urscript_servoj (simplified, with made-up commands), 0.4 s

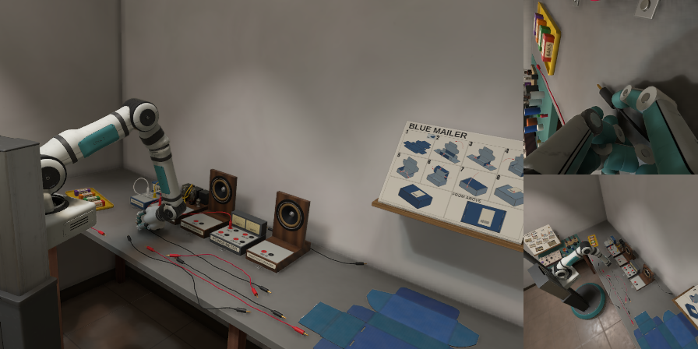R joints 24 59 104 76 58 55, 569 2 22, 29 78 -56, -71 -22 -67, 27, tips 0 24 109, 15 -5 147, -16 -18 81, -10 13 147, -16 -5 147. Torso joints 704. Base. Camera -771 -934 787, 91 29 -30, 33 -94 9
servoj([0.4170, 1.0262, 1.8233, 1.3211, 1.0210, 0.9681])
rq_move(212)
set_thumb([0.000, 0.024, 0.109])
set_index([0.015, -0.005, 0.147])
set_middle([-0.016, -0.018, 0.081])
set_ring([-0.010, 0.013, 0.147])
set_little([-0.016, -0.005, 0.147])
set_torso([0.704])
set_base([0.000, 0.000, 0.0000])

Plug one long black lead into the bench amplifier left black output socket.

servoj([0.4097, 1.0574, 1.8025, 1.3325, 1.0132, 0.9621])
rq_move(210)
set_thumb([0.000, 0.028, 0.100])
set_index([0.017, -0.004, 0.147])
set_middle([-0.012, -0.017, 0.093])
set_ring([-0.008, 0.015, 0.146])
set_little([-0.015, -0.005, 0.147])
set_base([0.000, 0.000, 0.0001])
